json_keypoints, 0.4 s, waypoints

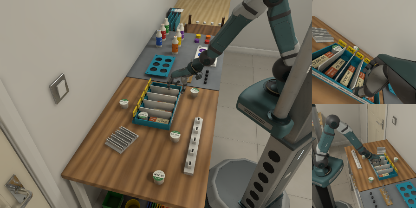R 400 346 111, 1 15 -99, 81 57 10, 35, tips 15 12 124, 15 81 126, 6 43 74. Base. Camera -370 969 866, 63 -41 -65, -55 -83 -1
{"arm": {"points": [398.7, 327.7, 230.1, 377.9, 330.4, 108.7, 422.7, 361.9, 114.3], "thumb": [15.0, 12.1, 124.5], "index": [15.0, 81.1, 125.7], "middle": [6.4, 43.2, 74.5]}, "base": [0.0, 0.0, 0.000]}

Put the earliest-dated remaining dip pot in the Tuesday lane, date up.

{"arm": {"points": [410.6, 212.7, 224.3, 383.6, 209.9, 104.2, 433.8, 233.0, 105.1], "thumb": [15.0, 11.9, 124.5], "index": [15.0, 80.9, 125.7], "middle": [6.4, 43.3, 74.6]}}
